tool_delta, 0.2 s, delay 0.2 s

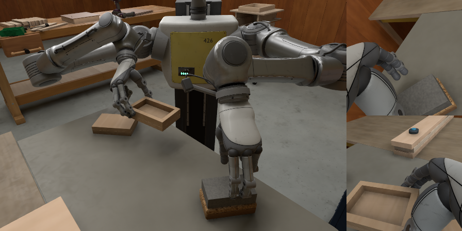R -105 340 627, 51 79 -34, -57 1 -82, 79, tips 11 3 134, 26 99 136, 8 99 135, -11 46 60. L 105 362 361, 0 100 -1, -14 1 99, 77, tips 11 -4 134, 26 -98 136, 7 -98 135, -11 -43 71. Camera 455, -2 52 86, 100 3 0

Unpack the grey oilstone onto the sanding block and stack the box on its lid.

R442515455514500481485t499531497i499486500m500485499r500499501 L480514443500500500499t500500500i500500500m500500500r500500500
